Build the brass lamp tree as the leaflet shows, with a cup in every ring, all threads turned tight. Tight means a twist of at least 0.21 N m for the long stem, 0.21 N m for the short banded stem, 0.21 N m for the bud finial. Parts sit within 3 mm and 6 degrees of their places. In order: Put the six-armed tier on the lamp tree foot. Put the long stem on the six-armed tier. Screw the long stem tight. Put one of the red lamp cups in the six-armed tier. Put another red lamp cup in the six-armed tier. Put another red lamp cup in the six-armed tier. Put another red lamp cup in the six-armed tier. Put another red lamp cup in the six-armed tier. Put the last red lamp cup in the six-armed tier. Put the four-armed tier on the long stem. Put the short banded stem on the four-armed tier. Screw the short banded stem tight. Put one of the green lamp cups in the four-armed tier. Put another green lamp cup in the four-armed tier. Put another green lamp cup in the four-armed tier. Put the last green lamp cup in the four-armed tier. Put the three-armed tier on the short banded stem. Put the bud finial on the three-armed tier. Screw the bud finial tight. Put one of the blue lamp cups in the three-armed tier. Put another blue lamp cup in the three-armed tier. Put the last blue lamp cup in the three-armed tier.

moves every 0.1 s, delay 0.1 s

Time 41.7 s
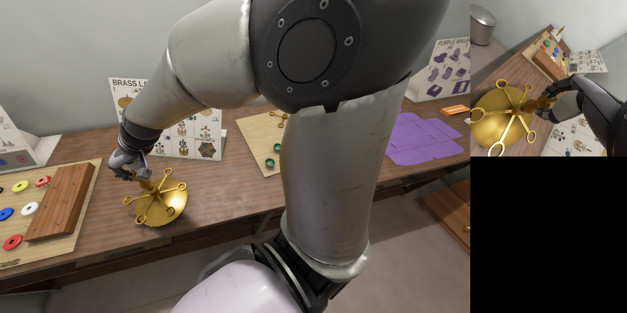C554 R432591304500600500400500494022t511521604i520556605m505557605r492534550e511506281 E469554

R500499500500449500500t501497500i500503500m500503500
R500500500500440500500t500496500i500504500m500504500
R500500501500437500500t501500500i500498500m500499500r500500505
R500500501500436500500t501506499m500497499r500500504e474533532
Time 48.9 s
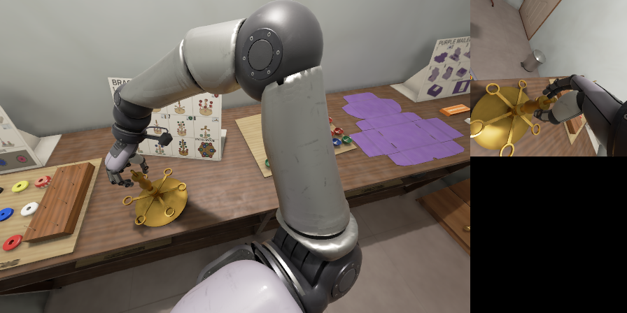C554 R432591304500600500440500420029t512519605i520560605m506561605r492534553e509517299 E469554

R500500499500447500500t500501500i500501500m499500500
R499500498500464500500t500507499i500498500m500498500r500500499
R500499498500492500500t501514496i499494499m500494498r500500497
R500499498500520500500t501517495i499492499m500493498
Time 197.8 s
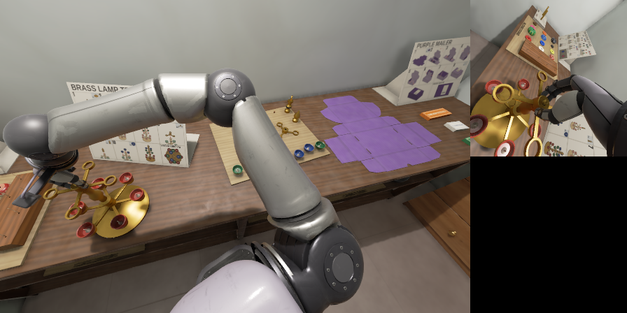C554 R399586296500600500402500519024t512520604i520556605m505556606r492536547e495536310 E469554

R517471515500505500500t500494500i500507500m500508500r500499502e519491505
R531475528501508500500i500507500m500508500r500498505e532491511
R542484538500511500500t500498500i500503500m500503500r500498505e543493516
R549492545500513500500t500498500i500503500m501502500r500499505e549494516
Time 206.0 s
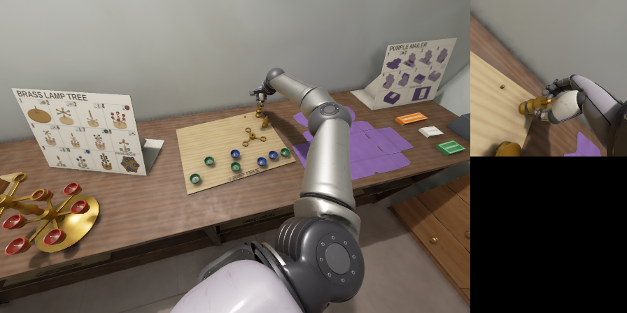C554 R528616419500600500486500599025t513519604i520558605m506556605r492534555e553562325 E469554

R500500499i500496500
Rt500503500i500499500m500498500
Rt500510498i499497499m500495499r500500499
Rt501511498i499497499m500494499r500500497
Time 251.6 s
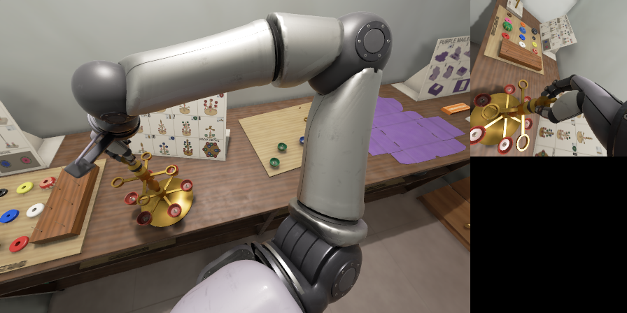C554 R437569304500600499411500545018t514523604i520554605m502554604r492534549e533520309 E469554

R499499502500525500500
R499499503500525500500
R500500500500497500500i498481492r499501499
hold
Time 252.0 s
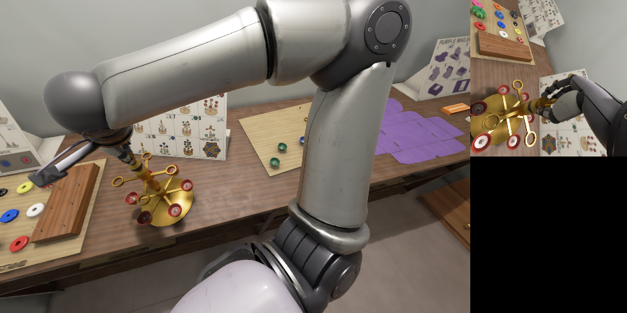C554 R437569304500600499425500567017t510523604i519553605m499554604r492535548e529515303 E469554

hold
hold
R499500500
R499500500500501500500
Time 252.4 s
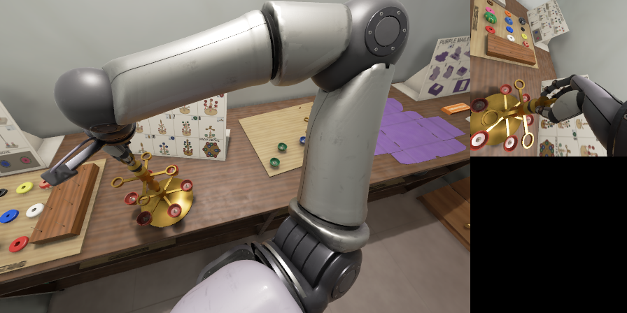C554 R437569303499600500418500557017t513523604i521553605m499553604r491536547e531516304 E469554

R499500501500508499500t504540478m505481490r500501500
R500499502501516499500e491492490
R500499502501522499500
R499500501501524500500i495481491m500481490
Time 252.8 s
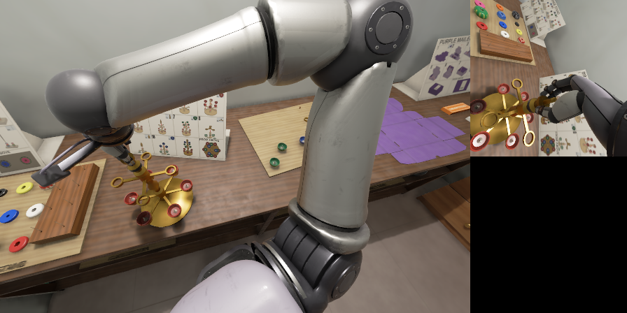C554 R437569304500600500425500566018t513523604i522553605m506555605r491536547e529515302 E469554

R499500500500525500500
R499500501500525500500
R500500501500525500500t509541477i497481492m494481491
R501499502500525500500e482493483
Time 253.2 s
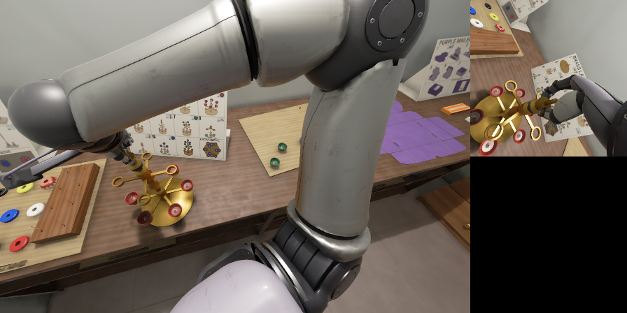C554 R437569304500600500447500584019t506523604i519552604m510556605r491537547e525511297 E469554

R502499502500526500500t515540478i497483493m495479490
R502499502500526499500m496478489
R503499502500526499500t518540478m496477489
R501500500500497500500t520540477
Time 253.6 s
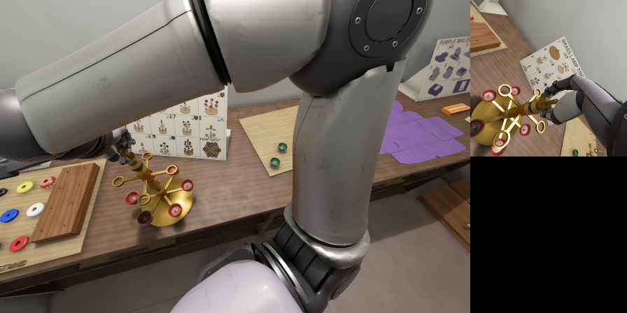C554 R437569304500600500473500596017t502524603i519551604m509557605r491537547e519508290 E469554

hold
Rt522541476
hold
Rt521541475m496477488
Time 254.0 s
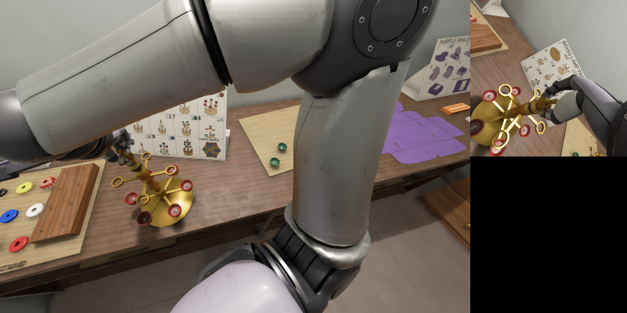C554 R436569304499600500467500594018t504524603i519552604m508557605r491537547e519508290 E469554

Rt517534484i499487495m497482492
Rt507512497i499495498m499493498
Rt499499500i500501500m501500500
Rt499498500i499502500m500502500
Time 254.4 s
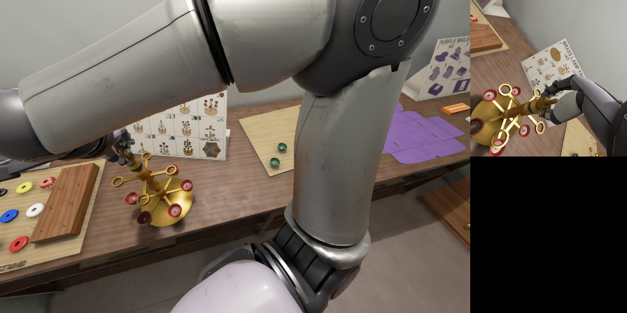C554 R437569304499600500467500594020t504523603i520553604m508557605r491537547e519508290 E469554

R501500500t500497500i499503500m500503500
R501499499500500500500t501497500i499504500m500504500
Rt505490500i500511500m499508500r500499504
R500499499t507493501i501512501m498504500r501497505
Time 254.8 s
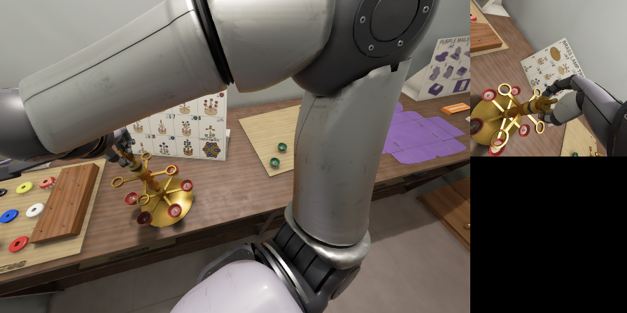C554 R437569304500600500467500594028t504519604i519557605m508561605r491537547e519508290 E469554

Rt506496501i501506501r501498505
Rt504500501i501500501m498499500r500499504
Rt503501500i500498500r500500504
R501499501t502501500
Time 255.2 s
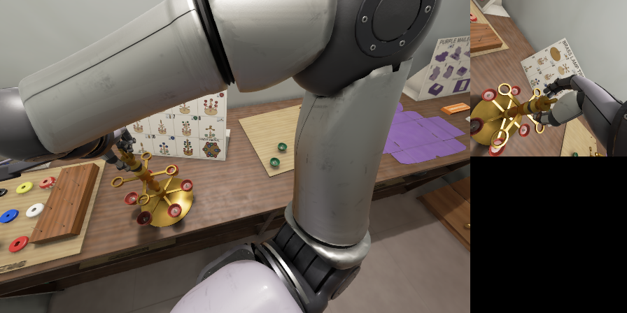C554 R437569304500600500467500594039t511513605i520565606m506564605r492534553e519508290 E469554

R503499502500498499500t501501500e504503507
R503499502500486499500
R502500501499473499500
R501500500499463500500
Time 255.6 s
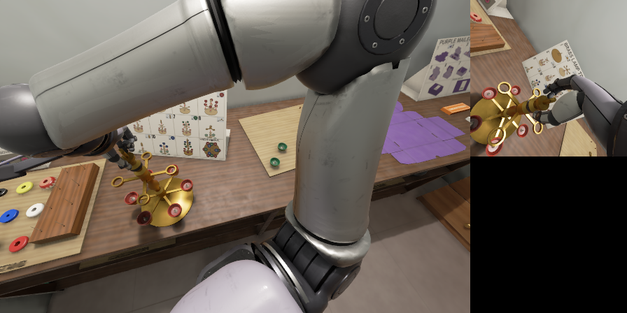C554 R438569304500600500459500591038t512514605i520564606m505564605r492534555e521509292 E469554

R500500500500461501500
R500499499500472501500
hold
R499500499500495500500
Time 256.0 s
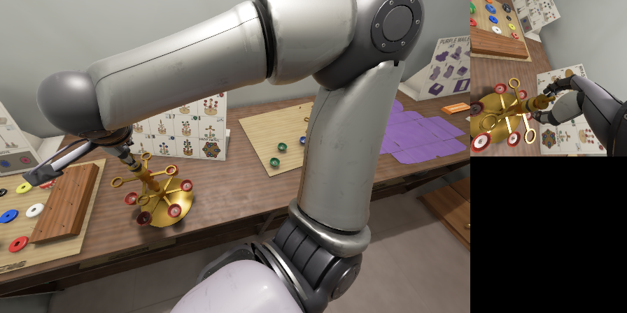C554 R438569304500600500427500569037t512514605i520564606m505564605r492534555e529513300 E469554

R499500499
hold
Rt500504500i500495500m500495500
Rt500505500
Rt500505500i500494500m500495500
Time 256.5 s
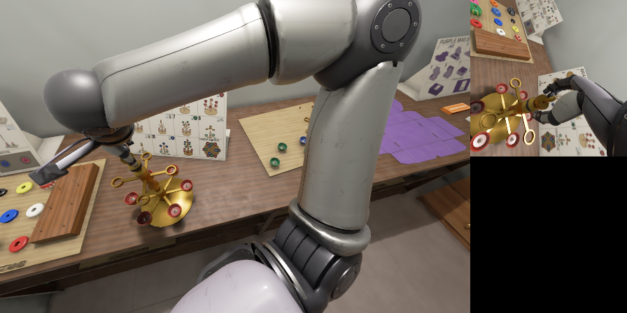C554 R438569304500600500426500567036t512515605i520564606m505563605r492534555e530514301 E469554

Rt500505500i500494500m500495500
Rt500504500i500494500m500495500
Rt500505500i500496500m500494500
Rt500500499i500499500m500494500
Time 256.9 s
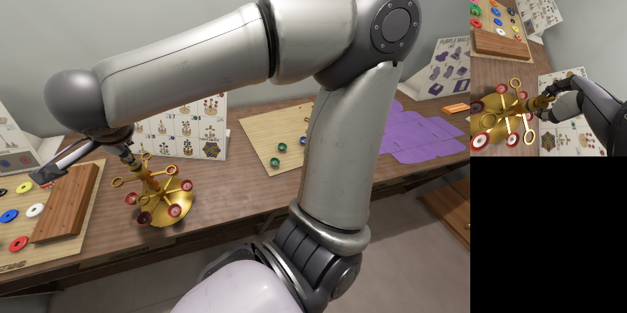C554 R438569304500600500426500567024t512520605i520557606m505556606r492534555e530514301 E469554

Rt501509498i499494498m500496498
Rt503526491i498485495m499489494r500500498
Rt505538482i497479492m499483490
Rt504531487i498483494m499487494r500500497
Ri498482494m500487494
Rr500500498
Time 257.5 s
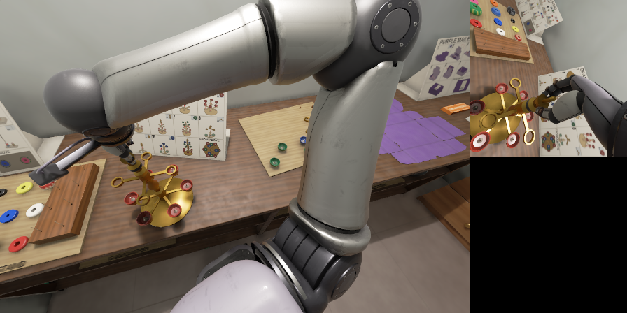C554 R438569304500600500426500567019t512523604i520556606m504553605r492534553e530514301 E469554

Rr500500498
hold
Rr500500498
hold
R499499499500502500500r500500498e498501501
R499499499500507500500e495498497
R499499499500512500500
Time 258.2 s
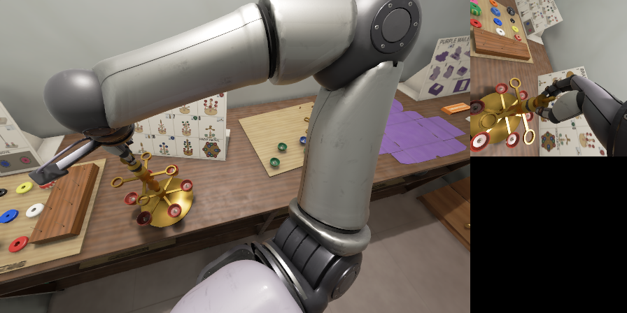C554 R438569304500600500426500567019t512523604i520556606m505553605r492534549e530514301 E469554

R499499499500514500500r500501499
R499499499500515500500t506532486i497481493m499485493
R499499499500516499500t508536483i497480492m499483492r500501499
R500499499500513499500t510539479i497478490m498481490r500501499
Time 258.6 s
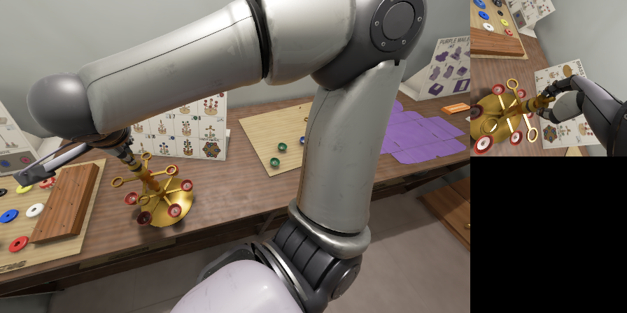C554 R438569304500600499437500577019t509523604i520555606m506554605r492535548e527512298 E469554

Rt511540477i497477490m498480489
Rt512541477i494479491
R499499498501501500500
Rt514540477i501477490m499481490
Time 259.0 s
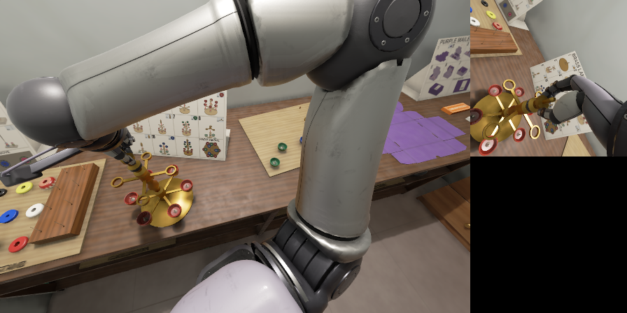C554 R438569304501600499446501584018t507523604i515555605m505553605r492536547e525511295 E469554

Ri503476490m501484492
R498499498500501500500
R495499496500506500500t508538478i491475489m499492496
R493499495500511500500i490473488m499499500e489497493
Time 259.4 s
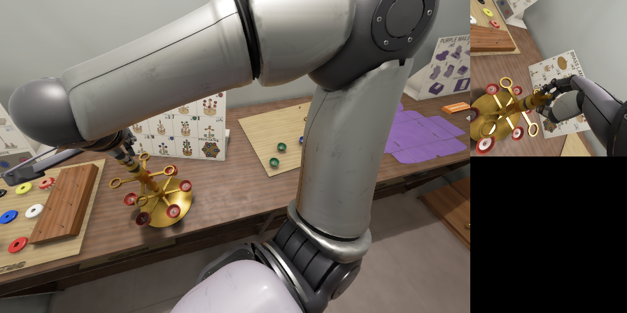C554 R438569305500600500447500585011t513525603i526556606m505542600r492536547e524510295 E469554

R494499495500515500500i492472487m500502502e486496491
R495500496500516500500
R495500497500512500500
R495500498
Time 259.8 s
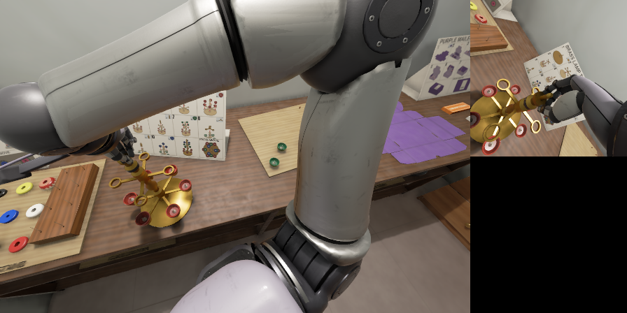C554 R438569304500600500460500592009t511528603i520557606m505542600r492536547e520509292 E469554

hold
R496500499499501500500
Rt512534479i497471486
R495500498
